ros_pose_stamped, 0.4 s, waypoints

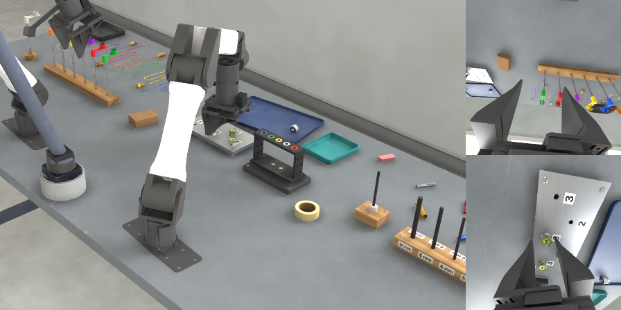R 411 -30 39, 0 -1 -100, 91 41 0, 40. L 215 318 189, 32 -1 -95, 1 100 -1, 75. Camera -579 -1245 885, 57 65 -51, 76 -65 3
right_pose: {position: {x: 0.4113, y: -0.0298, z: 0.0386}, orientation: {x: 0.545, y: 0.839, z: -0.005, w: 0.005}}
right_gripper: {position: 0.0400}
left_pose: {position: {x: 0.2147, y: 0.3175, z: 0.1891}, orientation: {x: 0.002, y: 0.987, z: -0.005, w: 0.163}}
left_gripper: {position: 0.0750}

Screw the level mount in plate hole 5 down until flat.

right_pose: {position: {x: 0.4211, y: -0.0307, z: 0.0433}, orientation: {x: 0.196, y: 0.981, z: 0.003, w: 0.006}}
left_pose: {position: {x: 0.2149, y: 0.3174, z: 0.1888}, orientation: {x: 0.002, y: 0.987, z: -0.005, w: 0.163}}
